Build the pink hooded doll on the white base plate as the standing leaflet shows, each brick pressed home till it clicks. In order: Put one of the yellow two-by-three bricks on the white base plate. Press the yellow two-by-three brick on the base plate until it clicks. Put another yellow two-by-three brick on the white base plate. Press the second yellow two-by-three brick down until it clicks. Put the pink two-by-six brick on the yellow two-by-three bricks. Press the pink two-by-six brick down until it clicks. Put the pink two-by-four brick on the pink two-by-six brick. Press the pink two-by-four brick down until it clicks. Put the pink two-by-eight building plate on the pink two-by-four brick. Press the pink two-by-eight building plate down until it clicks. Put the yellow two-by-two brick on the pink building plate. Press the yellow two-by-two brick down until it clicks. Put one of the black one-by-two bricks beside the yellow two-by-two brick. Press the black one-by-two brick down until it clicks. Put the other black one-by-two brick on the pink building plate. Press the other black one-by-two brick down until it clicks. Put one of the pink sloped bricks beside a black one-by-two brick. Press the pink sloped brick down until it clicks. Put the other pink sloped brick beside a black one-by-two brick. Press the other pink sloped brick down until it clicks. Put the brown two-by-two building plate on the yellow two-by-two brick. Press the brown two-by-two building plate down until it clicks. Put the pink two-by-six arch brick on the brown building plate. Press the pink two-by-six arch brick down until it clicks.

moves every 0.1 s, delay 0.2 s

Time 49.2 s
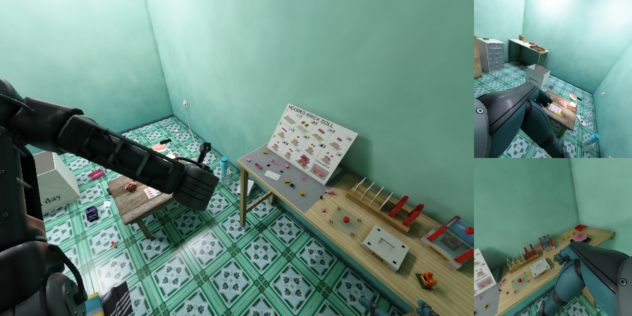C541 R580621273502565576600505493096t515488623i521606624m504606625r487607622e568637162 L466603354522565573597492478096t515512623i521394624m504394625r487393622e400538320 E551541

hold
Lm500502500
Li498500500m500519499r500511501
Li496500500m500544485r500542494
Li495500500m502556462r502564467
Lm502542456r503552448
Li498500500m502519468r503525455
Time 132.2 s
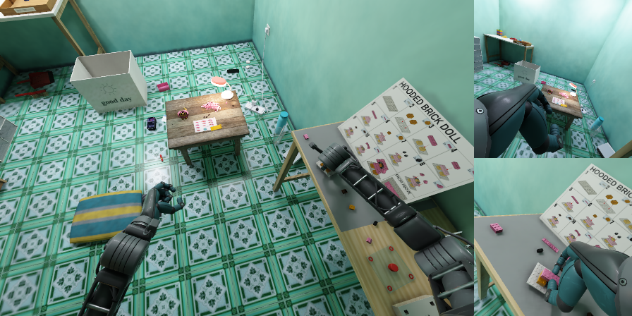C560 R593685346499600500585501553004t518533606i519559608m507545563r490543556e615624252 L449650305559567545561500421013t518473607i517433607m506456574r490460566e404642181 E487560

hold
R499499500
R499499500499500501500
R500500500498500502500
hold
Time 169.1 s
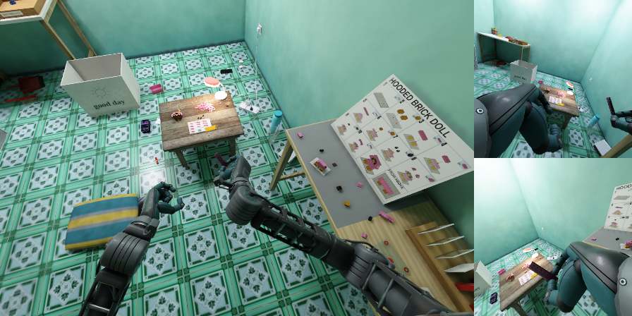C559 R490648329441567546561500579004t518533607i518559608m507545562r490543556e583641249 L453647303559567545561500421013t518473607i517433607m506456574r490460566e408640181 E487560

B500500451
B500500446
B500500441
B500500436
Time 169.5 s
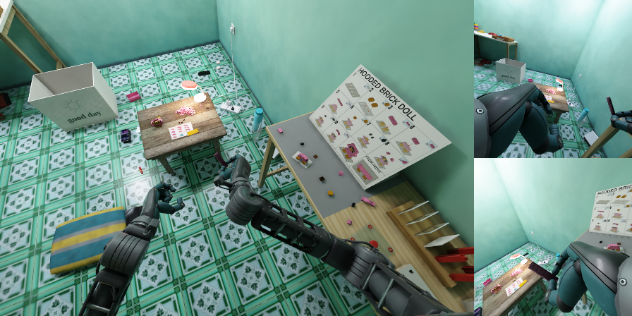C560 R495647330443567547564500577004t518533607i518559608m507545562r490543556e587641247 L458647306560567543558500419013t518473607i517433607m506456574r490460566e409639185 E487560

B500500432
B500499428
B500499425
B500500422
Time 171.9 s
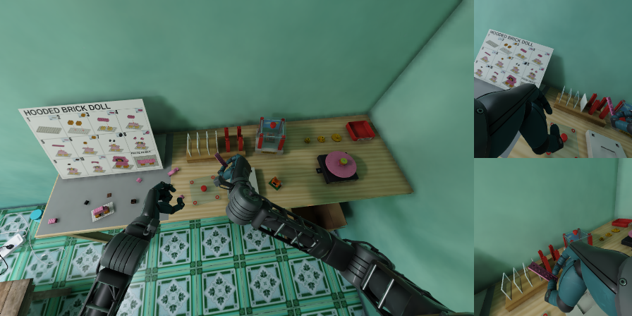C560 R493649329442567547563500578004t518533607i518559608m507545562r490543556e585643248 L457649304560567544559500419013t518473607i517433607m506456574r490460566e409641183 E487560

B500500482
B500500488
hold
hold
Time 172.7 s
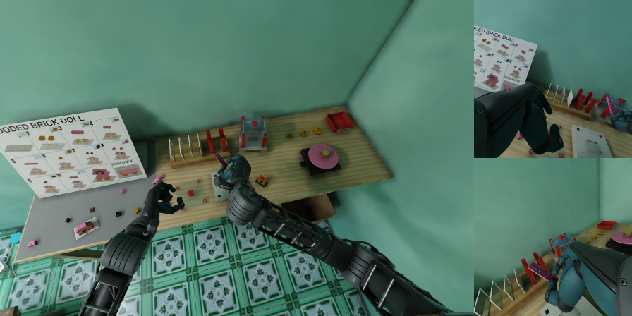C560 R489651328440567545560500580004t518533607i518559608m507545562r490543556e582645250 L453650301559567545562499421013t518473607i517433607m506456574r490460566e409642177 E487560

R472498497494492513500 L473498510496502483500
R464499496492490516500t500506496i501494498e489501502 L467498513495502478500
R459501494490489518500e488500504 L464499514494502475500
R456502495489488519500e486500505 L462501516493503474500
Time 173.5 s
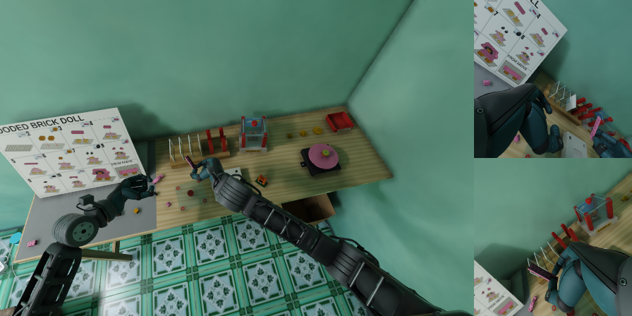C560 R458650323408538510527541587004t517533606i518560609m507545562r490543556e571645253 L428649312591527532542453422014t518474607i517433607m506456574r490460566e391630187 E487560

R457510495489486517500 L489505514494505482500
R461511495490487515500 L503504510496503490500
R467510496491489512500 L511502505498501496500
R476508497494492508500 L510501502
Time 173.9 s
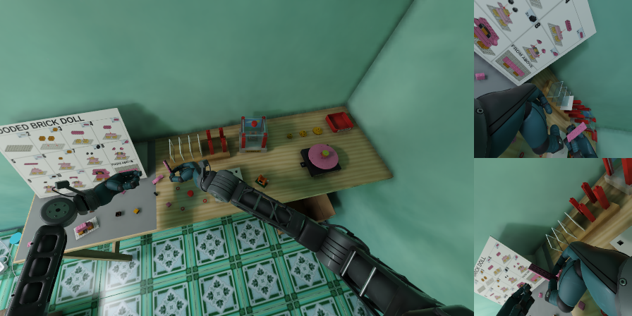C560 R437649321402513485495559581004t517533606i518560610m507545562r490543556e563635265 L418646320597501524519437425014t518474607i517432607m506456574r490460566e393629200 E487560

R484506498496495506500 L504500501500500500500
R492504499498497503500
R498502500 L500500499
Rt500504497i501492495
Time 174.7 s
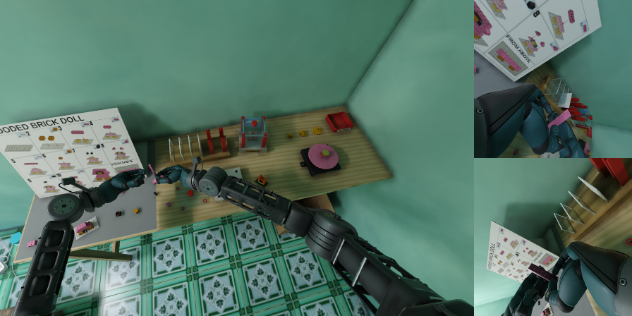C560 R429656318403499474480564574004t517533606i518560609m507545562r490543556e560635268 L423650318597500522517436425014t518474607i517432607m506456574r490460566e395634199 E487560

L505502502500490499500
L508503503500487498500
L509503504501486498500
L510502505501489498500
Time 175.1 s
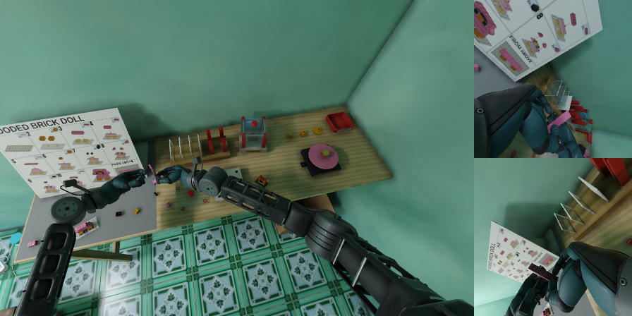C560 R427652320404499474479564574004t517533606i518560609m507545562r490543556e559631271 L423647321595499532524436427014t518474607i517432607m506456574r490460566e395631196 E487560

L510500504
L508499504500498500500
L506499504
hold
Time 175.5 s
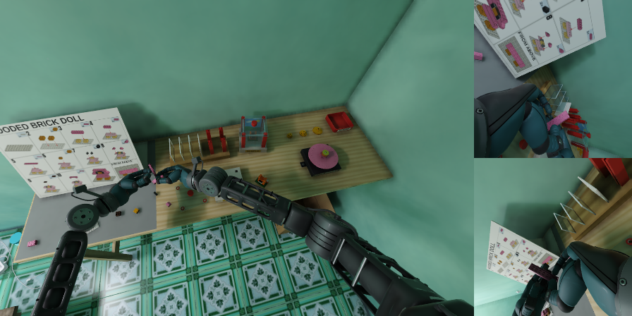C560 R429656318403499474480564574004t517533606i518560609m507545562r490543556e560635268 L428651322590497543531436430014t518474607i517432607m506456574r490460566e398637192 E487560

hold
Lt500495500i501505500
hold
Li500505500
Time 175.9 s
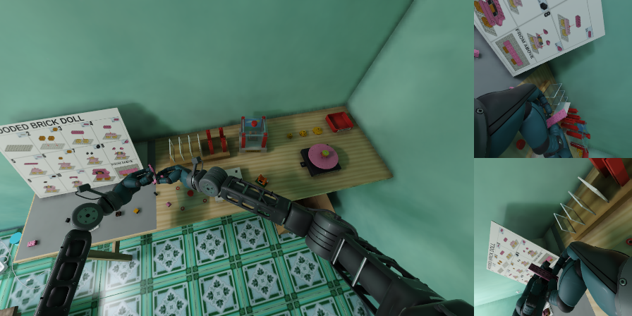C560 R427652320404499474479564574004t517533606i518560609m507545562r490543556e558631271 L428647325590497544532436430014t518474607i517433607m506456574r490460566e397633195 E487560

Lt500498500i500505500
Li500505500
Lt500498500i501505500
Rt501503498i502492495 Lt500497500i500503500
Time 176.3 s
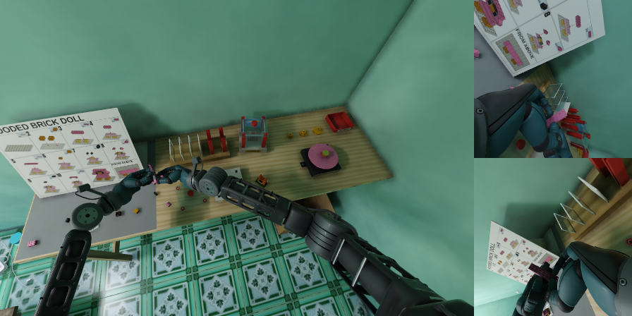C560 R429656318403499474480564574004t517533606i518560609m507545562r490543556e560635268 L430651323590497544532436430006t518468607i518439608m506456574r490460566e398637193 E487560

Lt500496500i500499500
Lt500500499i500502499
Lt500498498i501505497m500500498r500500498
Lt500497497i501508496m500500497r500500497
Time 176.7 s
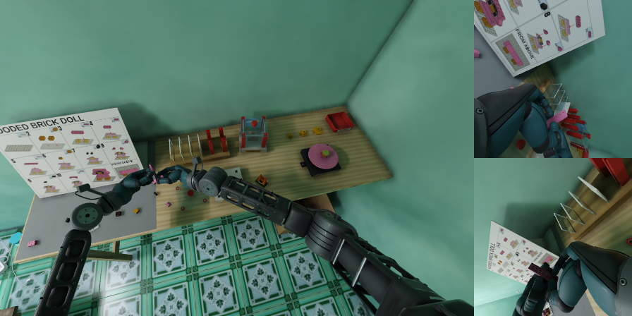C560 R429656318403499474480564574004t518533606i519559609m507545562r490543556e560635268 L430651323590497544532436430004t518466607i518440609m506456574r490460566e398637193 E487560

Lm500500497
Lt500495498m500500497r500500497
Lm500500497r500500497
Lm500500497
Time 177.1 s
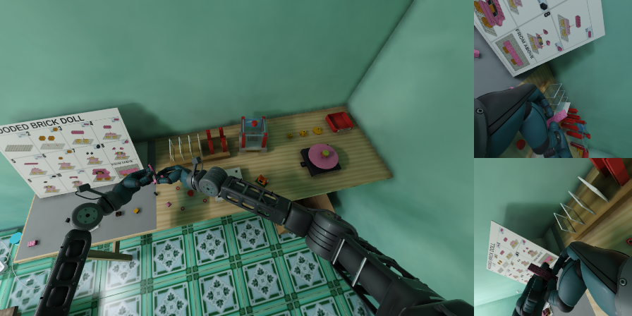C560 R429656318403499474480564574004t518533606i519559609m507545562r490543556e560635268 L430651323590497544532436430004t518467606i518441608m506456571r490459563e398637193 E487560

Lm500500497r500500497
hold
Lm500500497r500499497
hold
Rt500503498i501494497 Lm500500497r500499498
Rt500501499i500498499
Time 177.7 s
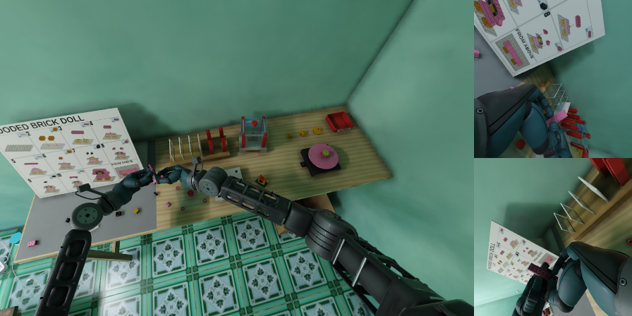C560 R429656318403499474480564574004t518533606i519559609m507545562r490543556e560635268 L430651323590497544532436430004t518467607i518441608m506456565r490459558e398637193 E487560

Rt500499500i500501500 Lm500499498r500499499
Rt500496500i500503500
Rt500494501i500506500
Rt500495500i499507499m500499505r500498504 L500500500
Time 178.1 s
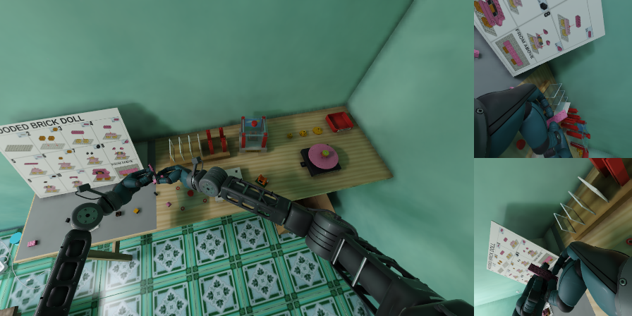C560 R429656318403499474480564574006t518532606i519560609m507545562r490543556e560635268 L430651322590497544532436430004t517467607i518441608m506455563r490458556e398637193 E487560

Rt500498500m500498507r500497506
Rm500499508r500498507
Rm500500506r500499506
Rm500500505r500500504
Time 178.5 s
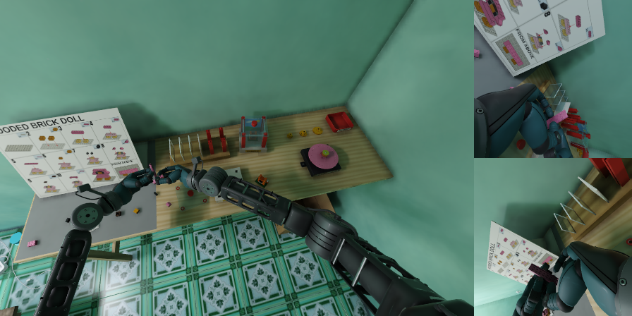C560 R429656318403499474480564574013t518527606i518567608m507543569r490541561e560635268 L430651322590497544532436430005t517467607i518441608m506455563r490457556e398637193 E487560

R501500500r500500503 L499500500
R506500501 L494500497
R514500503e514499503 L486500493500500501500
R524499504501501498500e523500502 L478501489500500508500
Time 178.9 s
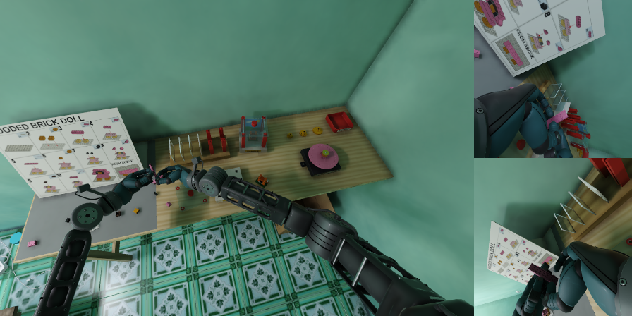C560 R430655318403499474480564574013t518527606i518567608m507543574r490540566e561635268 L429651322590497544532436430005t517467607i518441608m506455563r490457556e398637192 E487560

R532496503504502496500 L473501485499500515500
R539492498509504492500 L468501482499500522500
R544488493514506487500 L464501480499501526500
R548488491517507484500 L463503480498502527500
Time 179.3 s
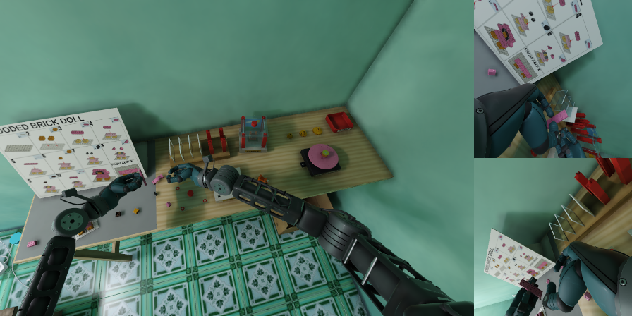C560 R443654319403507478486560579013t518527606i518567608m507543574r490540566e573637266 L417652316588516544545443431005t517468607i518441608m506455563r490457556e391630186 E487560

R549489491518506483500 L464505480497502527500
R548491491518505482500 L465506481497503527500
R548493491517505482500e536495488 L465507481497505527500
R547496490517504482500e536492490 L465509481496506527500
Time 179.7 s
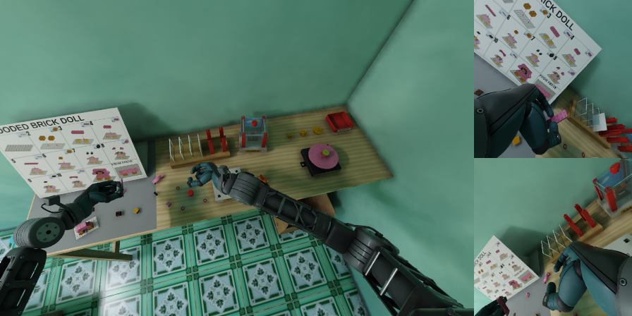C560 R464650316407536493507538592013t518527606i518567608m507543574r490540566e588639257 L401655307576551540562463431005t517468607i518441608m506455563r490457556e381618179 E487560

R546498490516503482500e534490490 L465510481496506527500
R541500491514502483500e530490491 L466511481495506527500
R534501492511502485500e524491493 L466512481495506527500
R525502494508501489500 L466513481494506527500
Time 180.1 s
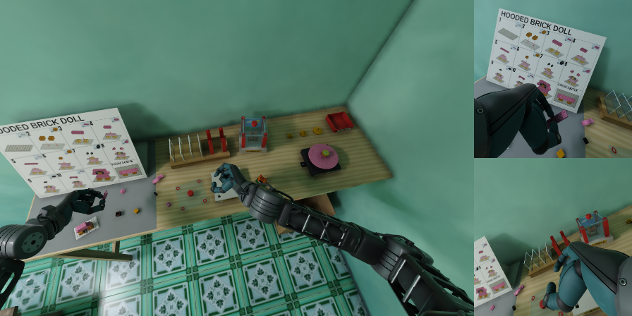C560 R483646315419558508519512598013t518527606i518567608m507543574r490540566e602631256 L383657300552580530566485427005t517468607i518441608m506455563r490457556e374603177 E487560

R517501497506500492500 L466514481493507526500
R509501499 L467517481492508525500
L468520482492508524500
L472521484493507521500
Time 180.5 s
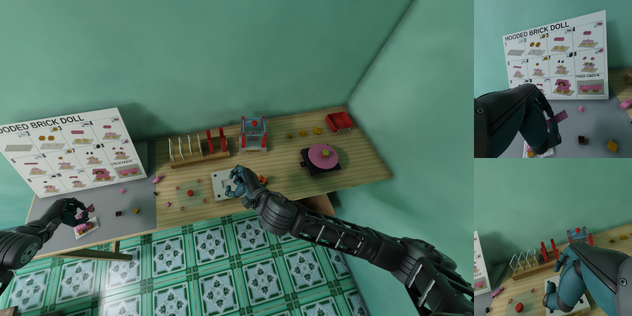C560 R493651311427567515521500598013t518527606i518567608m507543574r490540566e609633251 L369668290519597517560503420005t517468607i518441608m506455563r490457556e372600173 E487560

L479523487494506516500
L488522493496503509500
L496518498498501504500
R500500500 L500510500
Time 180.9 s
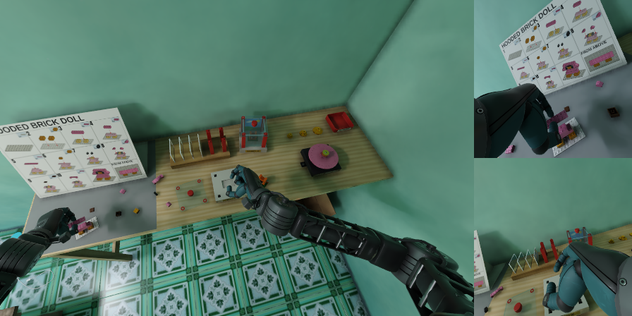C560 R493651311427567515521500598013t518527606i518567608m507543574r490540566e609633251 L359677284496600508552509415005t517468607i518441608m506455563r490457556e373602173 E487560

hold
hold
hold
hold
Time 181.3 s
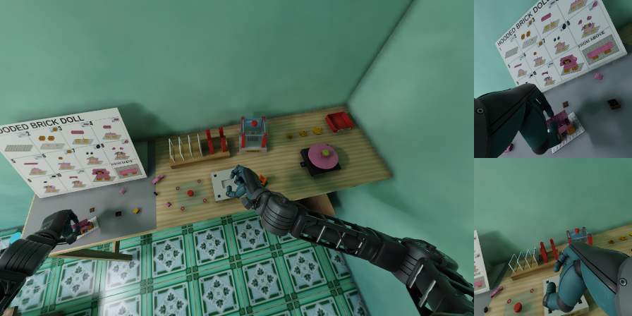C560 R493651311427567515521500598013t518527606i518567608m507543574r490540566e609633251 L358680284495600508552509415005t517468607i518441608m506455563r490457556e374604173 E487560

L500500501
hold
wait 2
L501501499501499498500
L503502498502498497500
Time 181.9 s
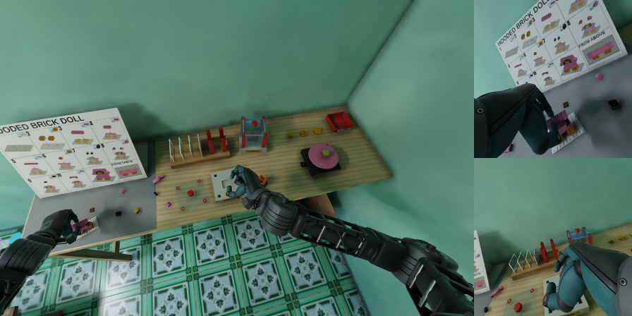C560 R493651311427567515521500598013t518527606i518567608m507543574r490540566e609633251 L358680284495600508552509415005t517468607i518441608m506455563r490457556e374604173 E487560

L503504497502497497500
L503505498502497496500
L501504499
L499503501
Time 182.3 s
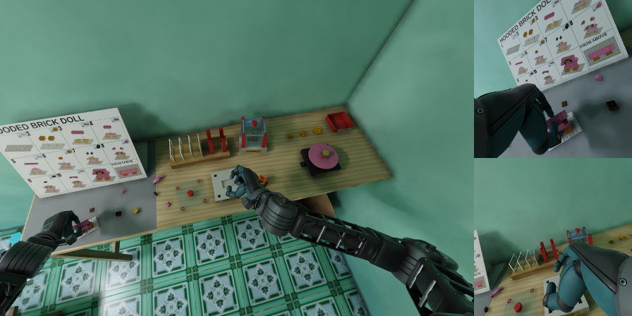C560 R493651311427567515521500598013t518527606i518567608m507543574r490540566e609633251 L360681283500599510555509417005t517468607i518441608m506455563r490457556e375605172 E487560

L498503501
L499502501
L499502501
hold
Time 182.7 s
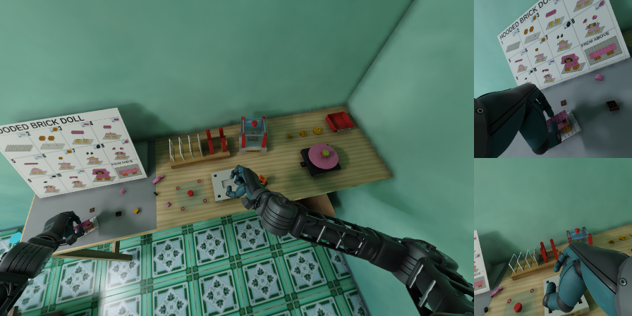C560 R493651311427567515521500598013t518527606i518567608m507543574r490540566e609633251 L359683284501599511556509417005t517468607i518441608m506455563r490457556e375606172 E487560

L499501500
L499502500
hold
hold
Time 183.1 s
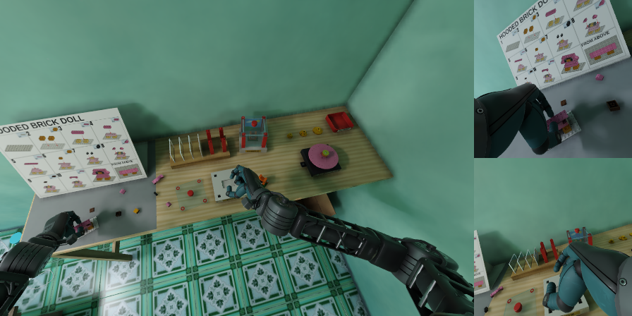C560 R493651311427567515521500598013t518527606i518567608m507543574r490540566e609633251 L359683284501599511555509417005t518468607i518441608m506455563r490457556e375607172 E487560

hold
L499501500
L499499500
hold
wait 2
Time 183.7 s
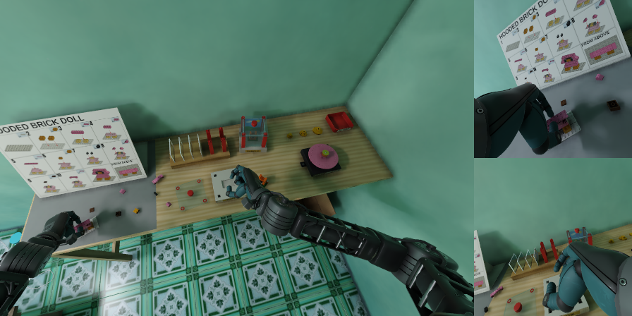C560 R493651311427567515521500598013t518527606i518567608m507543574r490540566e609633251 L359683284501599511555509417005t518468607i518441608m506455563r490457556e375606172 E487560

L500501500
L500502499
L500503499
L500502499
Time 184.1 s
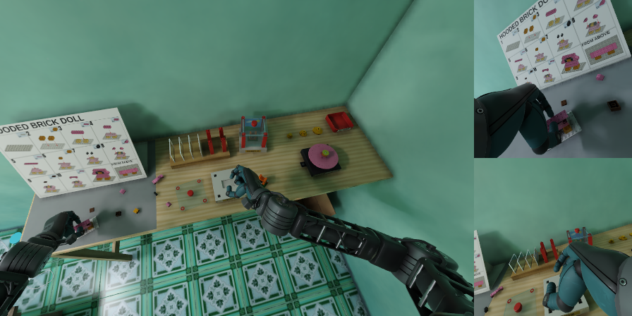C560 R493651311427567515521500598013t518527606i518567608m507543574r490540566e609633251 L359683284501599511555509417005t518468607i518441608m506455563r490457556e375607172 E487560

L500500500t500496498i501505498
Lt500499499i500502499
Lt500501500i500499500
Lt500504500i500497500
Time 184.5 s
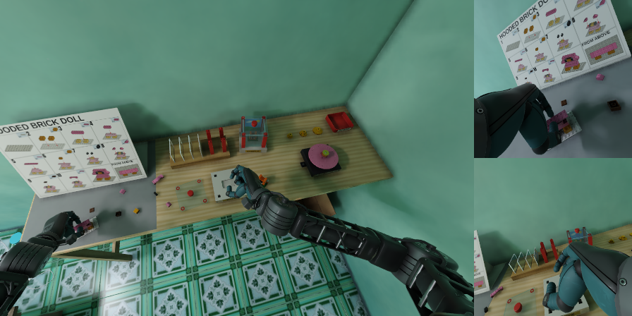C560 R493651311427567515521500598013t518527606i518567608m507543574r490540566e609633251 L359683284501599511555509417005t518468607i518441608m506455563r490457556e375607172 E487560

Lt500506502i500495500
Lt500503500i499495500m500501503r500501503
Lm500501506r500501505
Lt500499499m500500507r500502506
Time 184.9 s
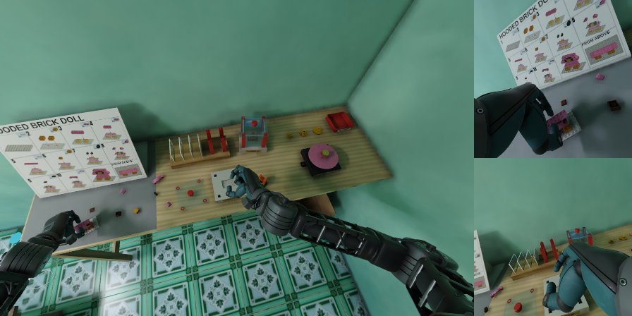C560 R493651311427567515521500598013t518527606i518567608m507543574r490540566e609633251 L359683284501599511555509417012t518472608i518437608m506455563r490458557e375607172 E487560

Lm500500506r500501506
Lm500500505
Lm500501504r500500503
L500498499m500500502
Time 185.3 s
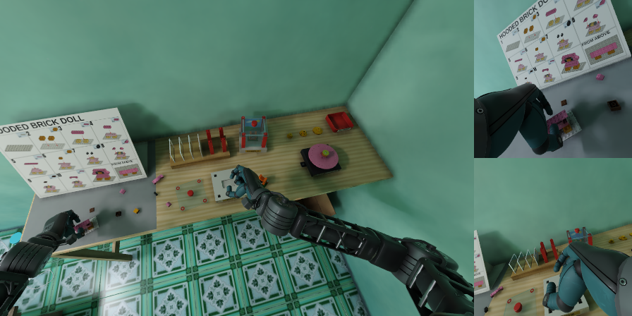C560 R493651311427567515521500598013t518527606i518567608m507543574r490540566e609633251 L359683284501599511555509417011t518472607i517435608m506456571r490460564e375607172 E487560

L500496498t500495500i501506500m500500502
L500496499497500500500
L500496499494500500500
L500497501494500500500i500504499
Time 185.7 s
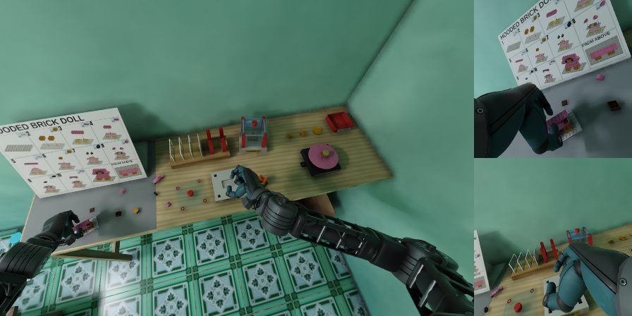C560 R493651311427567515521500598013t518527606i518567608m507543574r490540566e609633251 L359682283501600509556507417006t518468607i518439609m506457574r490460566e374605173 E487560

L501499501494500501500t500498500
L501502500
L501503500t500497500
L501507498t500500499i500503499m500500499
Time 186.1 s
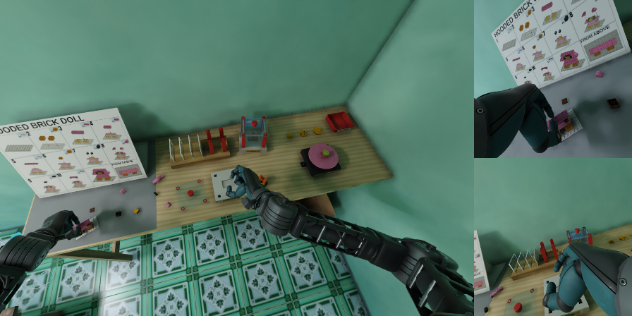C560 R493651311427567515521500598013t518527606i518567608m507543574r490540566e609633251 L359681283500600501556501417001t518465607i518442608m506457574r490460566e374605175 E487560

L501509498t500498499i500501500m499500500
L502511497t500500499i500502500m500500499
L503514495t500497498i500503500m500500497r500500497
L504517493t501496498
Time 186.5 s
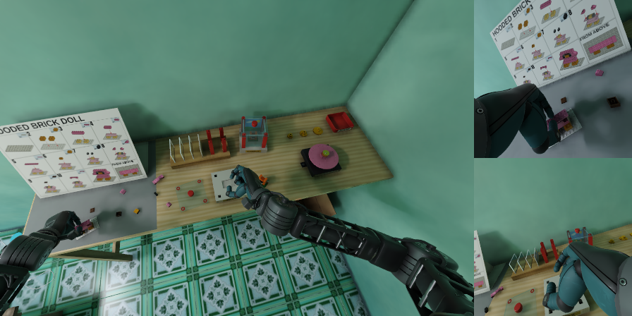C560 R491647313427567515520500598013t518527606i518567608m507543574r490540566e608629254 L357679285499600502556502417000t517465606i519445605m506457574r490460566e374602177 E487560

L505520492498500499500i500503501m500500497r500500497
L506523491m500500497r500500497e503506500
L506527490m500500497
L507530489m500500497r500500497
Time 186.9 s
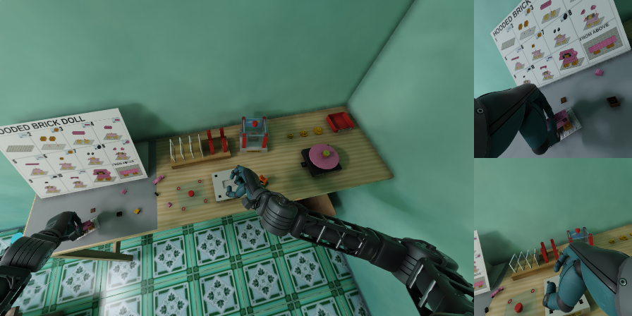C560 R491647313427567515520500598013t518527606i518567608m507543574r490540566e608629254 L357679285499600503556503417000t517464604i520446603m506457570r490459562e374602177 E487560

L507533488
L507533488m500500497r500499497
hold
hold
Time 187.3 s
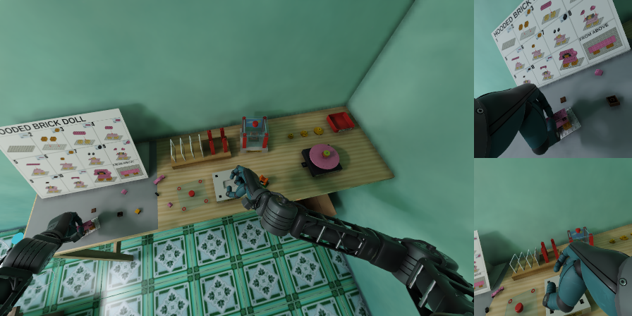C560 R491647313427567515520500598013t518527606i518567608m507543574r490540566e608629253 L358680285499600504556504417000t517464602i520445601m506456566r490459558e374603176 E487560

R504500499 L505502499500500500500m500499498r500499498
hold
Lm500499498
Lt501497500i500501501r499499499
Li500501501
